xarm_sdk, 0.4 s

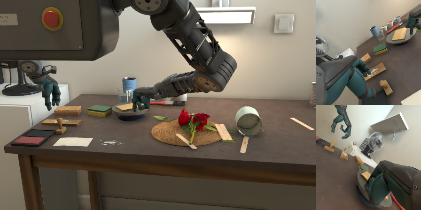R 576 -70 54, 20 41 -89, 39 80 45, 0, tips 21 44 80, 17 49 125, 6 43 75, -10 40 66. L 416 223 116, 1 -1 -100, -100 -7 -1, 44, tips 15 -17 124, 24 -76 125, 6 -77 125, -10 -40 66. Base. Camera -791 -404 502, 94 17 -29, 17 -99 -2
right.set_servo_cartesian([575.9, -69.6, 54.4, 153.0, 0.2, 153.8])
right.set_gripper_position(0)
right.move_thumb(21.3, 43.8, 80.3)
right.move_index(17.0, 48.9, 124.7)
right.move_middle(5.9, 43.2, 74.8)
right.move_ring(-9.7, 40.1, 65.8)
left.set_servo_cartesian([416.0, 223.1, 116.2, -179.6, -0.3, -86.0])
left.set_gripper_position(390)
left.move_thumb(15.3, -17.3, 123.9)
left.move_index(23.6, -76.1, 125.3)
left.move_middle(6.5, -76.5, 125.4)
left.move_ring(-10.2, -40.1, 65.7)
base.move(0.0, 0.0, 0.0)

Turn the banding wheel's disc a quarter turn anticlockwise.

right.set_servo_cartesian([594.5, -91.5, 52.3, 153.2, 0.2, 153.8])
right.move_thumb(21.3, 43.9, 80.0)
right.move_index(17.0, 47.0, 123.8)
right.move_middle(5.9, 43.2, 74.7)
right.move_ring(-9.7, 40.1, 65.7)
left.set_servo_cartesian([416.1, 223.2, 116.3, -179.6, -0.3, -86.0])
left.set_gripper_position(392)
left.move_thumb(15.4, -17.0, 123.9)
left.move_index(23.5, -76.5, 125.2)
left.move_middle(6.4, -76.6, 124.5)
left.move_ring(-10.2, -40.1, 65.3)
base.move(0.0, 0.2, 0.0)
